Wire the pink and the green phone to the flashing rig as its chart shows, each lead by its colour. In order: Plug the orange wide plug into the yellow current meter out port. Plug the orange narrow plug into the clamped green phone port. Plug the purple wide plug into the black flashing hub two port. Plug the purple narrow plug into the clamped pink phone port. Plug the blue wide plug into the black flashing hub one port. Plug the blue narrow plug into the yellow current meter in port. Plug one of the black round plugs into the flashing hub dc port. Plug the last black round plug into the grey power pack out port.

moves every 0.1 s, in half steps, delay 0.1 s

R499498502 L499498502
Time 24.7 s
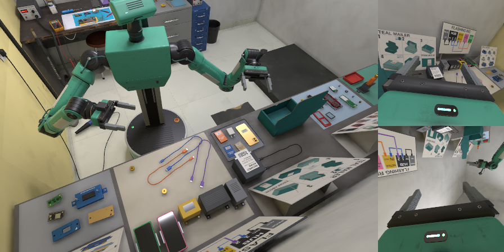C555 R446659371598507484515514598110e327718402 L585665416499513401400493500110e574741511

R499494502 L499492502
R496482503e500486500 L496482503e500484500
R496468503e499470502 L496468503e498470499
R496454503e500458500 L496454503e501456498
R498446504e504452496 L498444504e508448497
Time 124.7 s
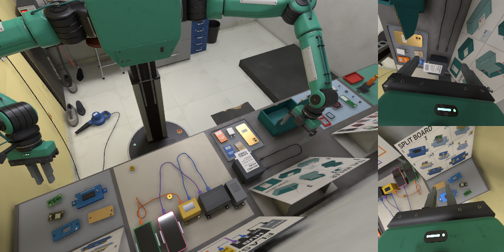C555 R393655304507587451401500487023e309599378 L623691374486599493544500410110e610591457

L498496504
hold
hold
L493518501500500500460
L487542500500500500460e500532487
Re502498496 L482564500500502500460e498552486
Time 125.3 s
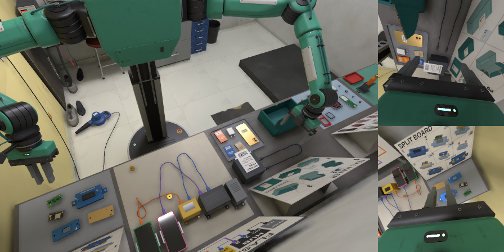C555 R393655305507587451401500487023e309599378 L622692374486599493544500410097e610592457

L479576501500502500460
L476586499500504500470
L474590498
L472594497497504501500
L474590498497504501500e483548458
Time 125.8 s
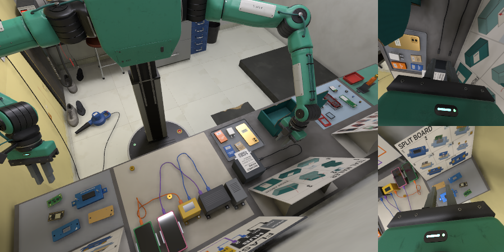C555 R393655304507587451401500487023e309598378 L617714374486599494541501409027e609604451

L478582500500504500500
L480572499
L482560500
L487544500
L493524501
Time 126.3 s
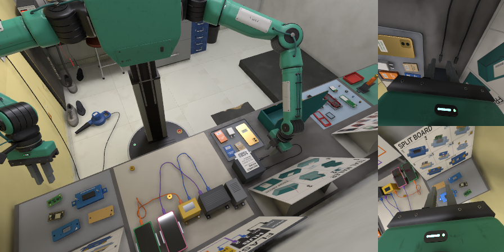C555 R393655304507587451401500487023e309598378 L611735373485599495539501408027e604617442

hold
hold
hold
hold
L494520499498498499496
L489540499498496499500e485526477
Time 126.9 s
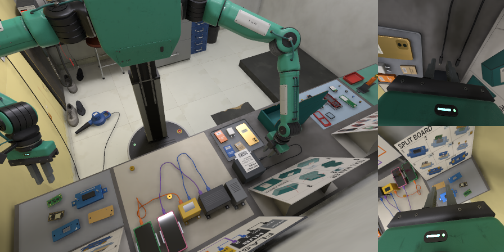C555 R393655304507587451401500487023e309598378 L610738372485599494539501408027e604619441

L489542499
L496528498
L498514504
L498504504
hold
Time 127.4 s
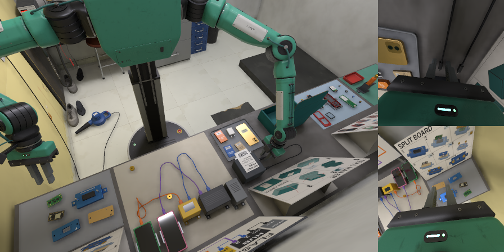C555 R393655304507587451401500487023e309598378 L609747372485599493540500409023e601624438

hold
L497502501
L496504500
L496504500
hold
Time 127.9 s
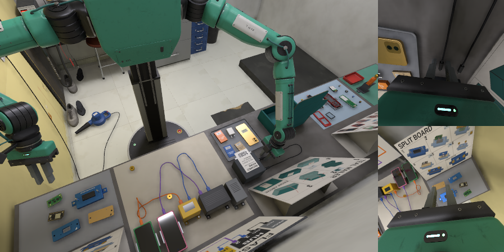C555 R393655304507587451401500487023e309598378 L608748372485599493540500408023e600625437

hold
hold
L499502502
L497504501
L496504500
L497500501
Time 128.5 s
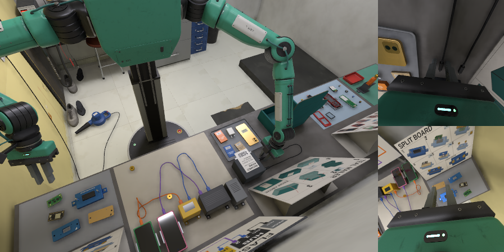C555 R393655304507587451401500487023e309598378 L608749372486599493540500408023e600626437

hold
hold
L497502501
L496504500
L496504500
hold
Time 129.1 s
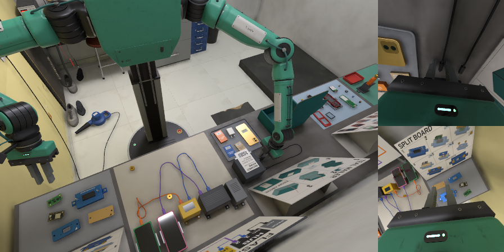C555 R393655305507587451401500487023e309598378 L607750371486599493540500409023e600626437

L497502501
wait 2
L493498496
L489496495
L491498496
hold
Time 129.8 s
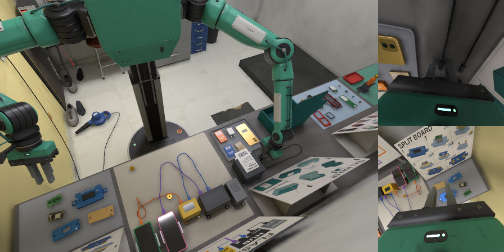C555 R393655304507587451401500487023e309598378 L606749370486599494540500408023e599626436

hold
L501498503500500500477
hold
hold
hold
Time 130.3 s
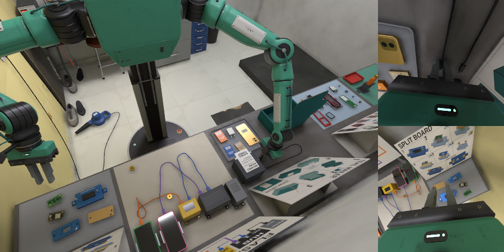C555 R393655304507587451401500487023e309598378 L606749370486599494540500408010e599627436

L500494500
L510474494
L523448489
L534424486500498500500e515458505
L538410481500494500500e515450505
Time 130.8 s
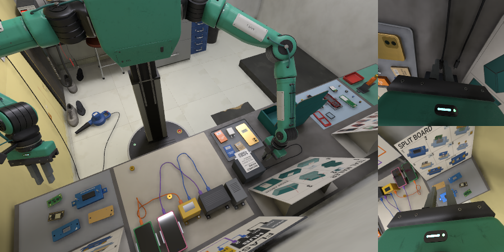C555 R393655304507587451401500487023e309598378 L609742368486599493540500409010e601624437

L537402478500490500500e514448507
L537398480500486500500e515452510
L531396482499482502500e514448516
L528396485498478504500e513450518
L521394488497474505500e513452522
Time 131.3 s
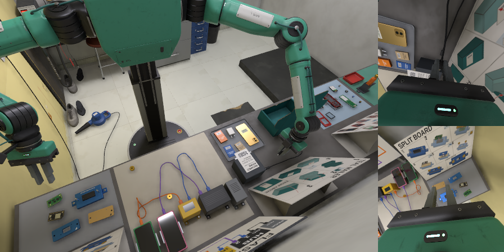C555 R393655304507587451401500487023e309598378 L619716363486599491552499414010e605609441

L518392491496470507500e514458531
L513390491492470512500e513458538
L509390491489470513500e512462544
L508390493487470513500e510468547
L507390495484470514500e510470547
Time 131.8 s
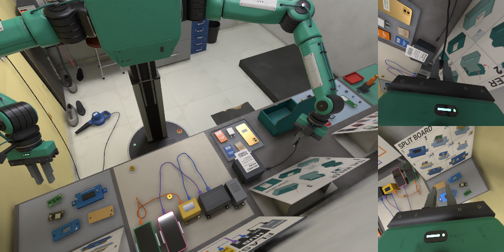C555 R393655305507587451401500487023e309598378 L623688360482596480573499432010e609597452

L507388495481470515500
L507388495481470515500
L508390497480472513500
L508388497479472512500e503480548
L507388495479470510500
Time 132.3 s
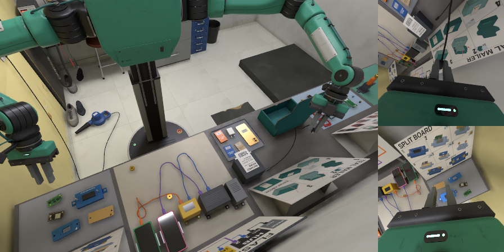C555 R393655305507587451401500487023e309598378 L626658358479588458589499454010e611590468

L507386495480470508500
L507388495481470506500
L506388496484470505500
L506388496487470503500
L506388496490470502500e496476512
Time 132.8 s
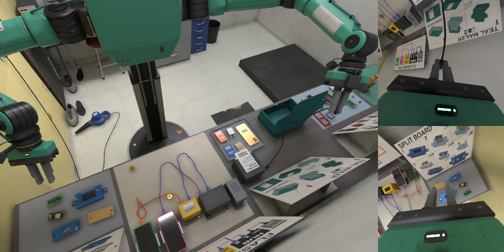C555 R393655305507587451401500487023e309598378 L628629356489579440598500481010e611587480

L507390495495470502500e496468498
L504390496497470501500
L498392495500470500500
L487396494500470500500
L468406493500470500500e493458479
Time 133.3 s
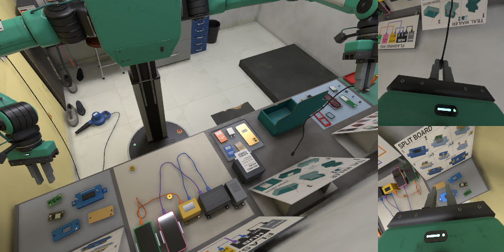C555 R393655304507587451401500487023e309598378 L630600355506576436600501509010e610580480

L450420493500472500500e491456478
L436444493501476498500e493466479
L429466494500478500500e493470479
L427482495500478500500
L426492497500480500500
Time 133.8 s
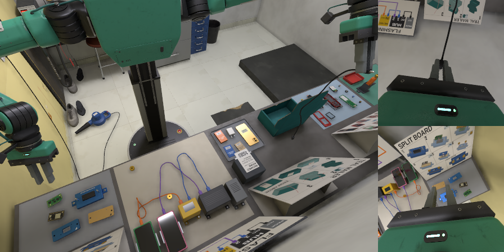C555 R393655304507587451401500487023e309598378 L615584352521576439594500533010e608571475

L424498496500480500500
L426500497499480502500
L424500496500480500500e486462464
L424500496502480501500
L423500498502480501500
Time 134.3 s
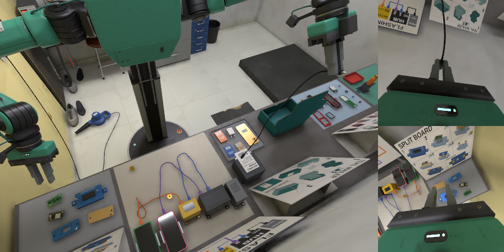C555 R393655304507587451401500487023e309598378 L595584350533576444586500550010e606563469

L423502498499482502500
L423502498500484500500
L426500497500488500500e473460451
L424500496500490500500e470458452
L423500498500492500500e470464452
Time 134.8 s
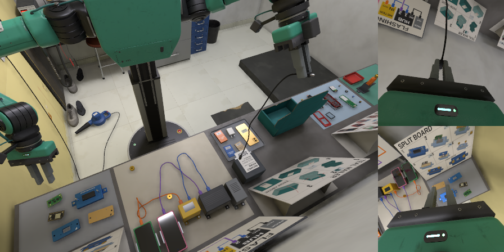C555 R393655304507587451401500487023e309598378 L575585348541576450578500563010e601554457

L421500497e470468452
L423500498501498503500e469470454
L423500498e468472453
L424502496500500500500e464474451
L424504496e462474450
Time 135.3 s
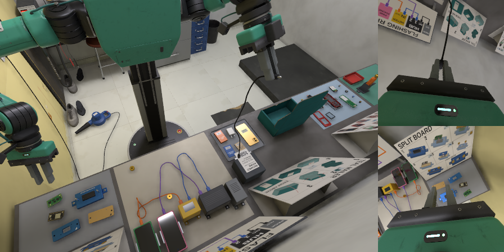C555 R393655304507587451401500487023e309598378 L554585346542577451576500565010e593545445

L423506498e462476450
L427512499e463480453
L434518498e465486454
L449522499e470492461
L463522502
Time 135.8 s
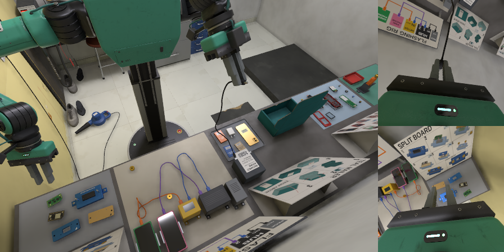C555 R393655304507587451401500487023e309598378 L535589344542576451576500565010e583538433

L482514505
L496504504
hold
hold
hold
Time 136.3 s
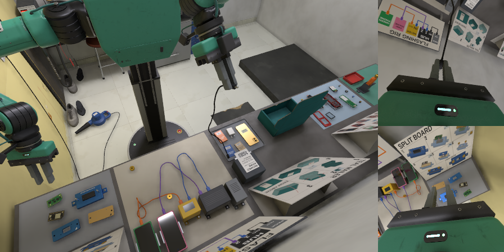C555 R393655304507587451401500487023e309598378 L531591344542576451576500565010e580538429

hold
L503498504
L504498504
hold
hold
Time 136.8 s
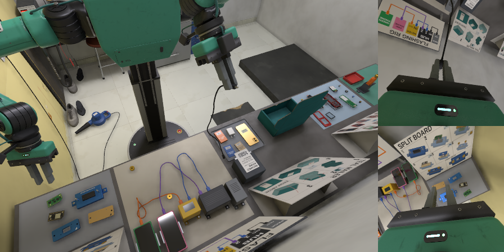C555 R393655304507587451401500487023e309598378 L531591344542576451576500565010e581538429

hold
hold
hold
hold
hold
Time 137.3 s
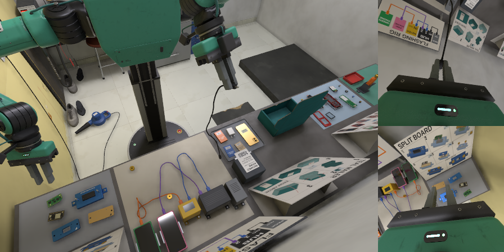C555 R393655304507587451401500487023e309598378 L531591344542576451576500565010e581538429

hold
L488522505
L475548505
L474572503
L482588505e493526461
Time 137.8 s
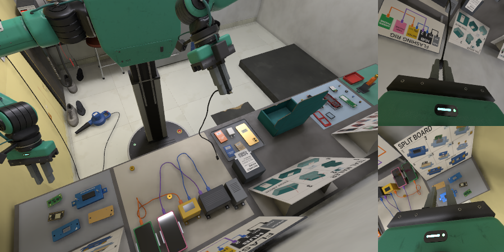C555 R393655305507587451401500487023e309598378 L528598344542576451576500565010e579539426

L487598513e495530462
L487600522e495534462
L480600530e493540456
L475596537e487538454
L467592544501504503500e483538454
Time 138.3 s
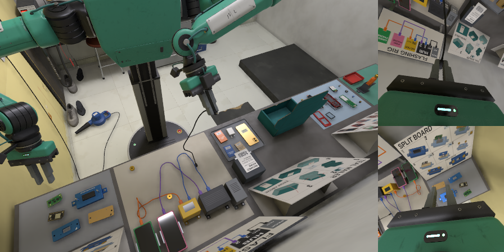C555 R393655304507587451401500487023e309598378 L523625349542576451576500565010e578547416

L460588549503504504500e479540452
L455584556506504505500e474542449
L453580559508506506500
L453580559510508507500
L456584556512508508500
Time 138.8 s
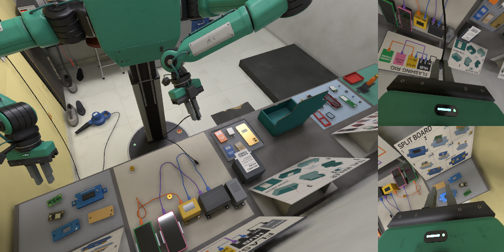C555 R393655304507587451401500487023e309598378 L511648362537580453579500562010e572558403

L466592550513508511500e485564463
L478598545516508512500e495568475
L495602533518510513500e518568491
L513602520520510514500e532572507
L527602504520510514500e540564518
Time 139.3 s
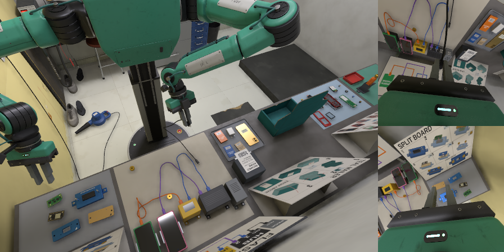C555 R393655304507587451401501487023e309598378 L505674372525589462583500555010e570575394

L537598489519510512500e548576528
L540594478519510512500e552578535
Re504504497 L541592471517508511500e547582537
L543588463513508509500e533578532
L540586460513506506500
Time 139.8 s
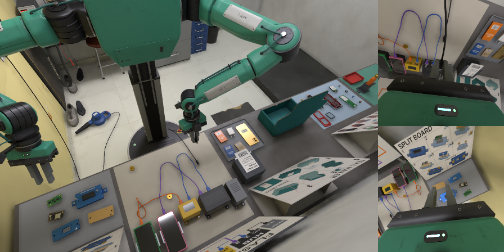C555 R393656304507587451401500487023e309598378 L514701367513596477588500548010e581595401

L540582455511506505500
L541582453508506506500e500560509
L543582450506504505500e497566510
L545582451505502503500
L540576451
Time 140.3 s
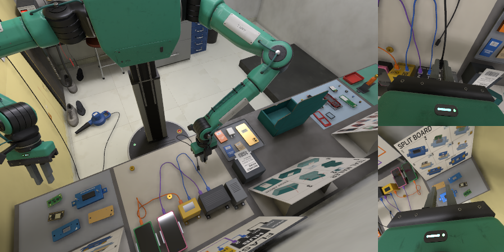C555 R393655304507587451401500487023e308599378 L525723354507599486590500544010e583611405

L536568451
L528552452
L525534454e476522486
L520516461e478512485
L516504468e484504488
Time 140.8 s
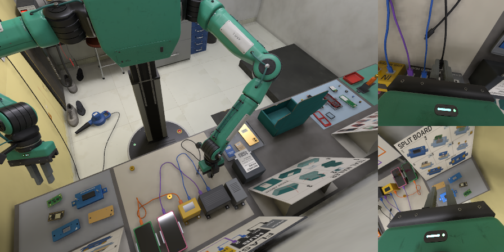C555 R393656304507587451401500487023e308599378 L534738341507599486590500543010e577622402

L510500480e488508492
L505498489e495504497
hold
hold
hold
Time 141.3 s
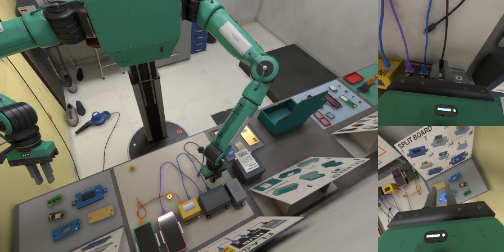C555 R393655304507587451401500487023e308599378 L536739337507599486590500543010e575623400

hold
hold
hold
hold
hold
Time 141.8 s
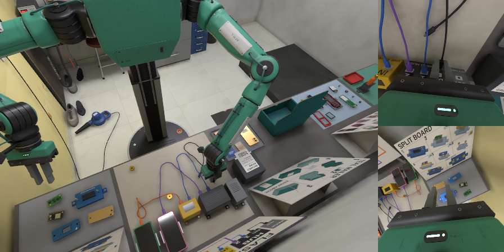C555 R393655304507587451401500487023e308599378 L536739337507599486590500543010e575623400

hold
hold
hold
hold
L505502494498500499500
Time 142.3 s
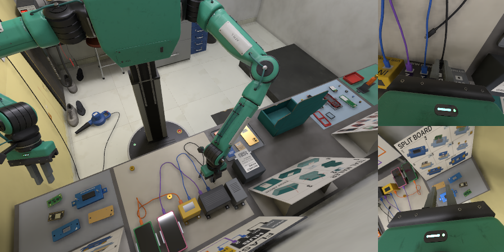C555 R393655304507587451401500487023e308599378 L536739337507599486590500543010e575623400

L509504487496500498500
L510502485
L508500488
L505500494
L504500496
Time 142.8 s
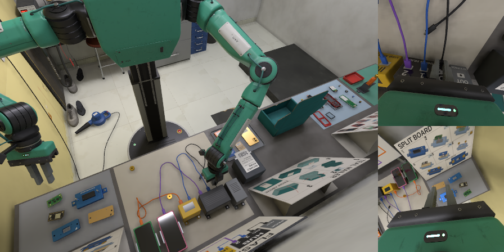C555 R393655304507587451401500487023e308599378 L537739333508598485590500544010e574624400

L504498496
L504498496
L504498496
L504498493
L507498490
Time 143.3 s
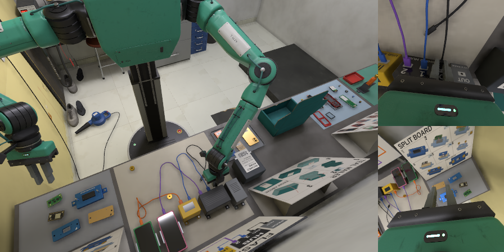C555 R393655304507587451401500487023e308599378 L538740332508599485590500543010e573624399

L510498485
L511500483
L511500483
L511500483496500500500
hold
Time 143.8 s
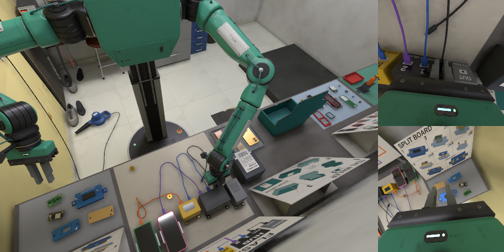C555 R393655305507587451401500487023e309599378 L539739330507599486590499543010e572625399

L507500495
L505500498
L504500502
L501500503e496496496
hold
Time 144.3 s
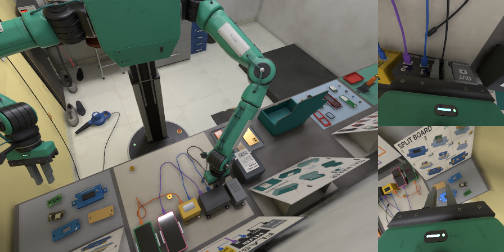C555 R393656304507587451401500487023e309599378 L539739330507598484590500543010e573625399

L501500503
hold
hold
hold
L500500504
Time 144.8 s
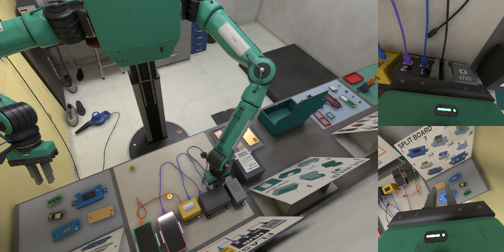C555 R393655304507587451401500487023e309599378 L539739330508598484590500543010e573624399

L499500506
hold
hold
hold
L500500504502500501512
L500496504
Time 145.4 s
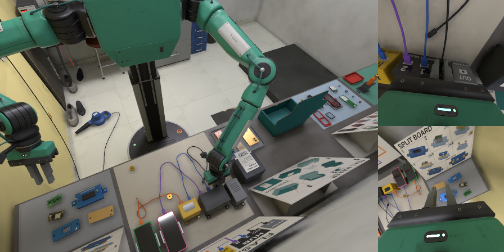C555 R393655304507587451401500487023e308599378 L539739330508598483590500543010e573624399

L499478511
L497456519498502499500
L490448542493508496500
L488454565487518496500e545456527
L484472581483526494500e551486545
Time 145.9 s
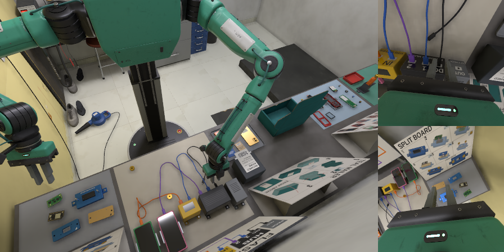C555 R393656304507587451401500487023e308599378 L537731336509598480592500539022e577619401

L484490590481530493500e554516562
L483508592479530496500
L483518588478530496500
L485532575479528496500
L487544558480526499500
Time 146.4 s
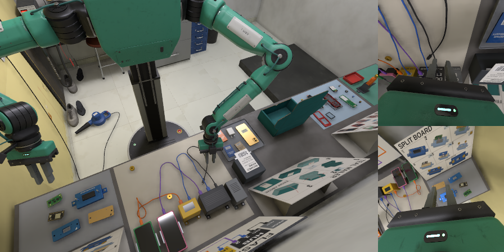C555 R393655304507587451401500487023e308599378 L532731359505592461599500513022e590621417

L492550530487518500500e501542525
L496546507494510499500e487532503
L500526496e489516495
Le496506498
L502500501
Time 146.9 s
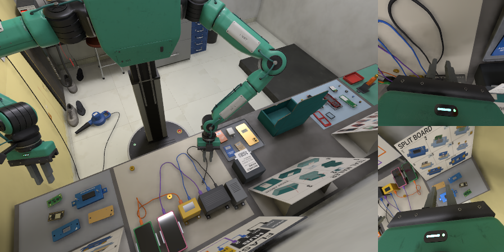C555 R393656304507587451401500487023e309599378 L531742363501588453600500502022e591631423

hold
hold
L501498503
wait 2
L500516496499500502500
L502532492
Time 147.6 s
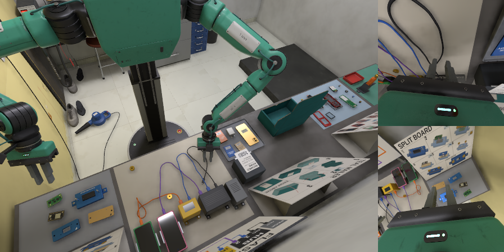C555 R393655304507587451401500487023e309599378 L531742363501588453600500502022e591631423

L501534494e484522492
L501524498498500499500e487514491
L500512500
hold
L501502503500500500497
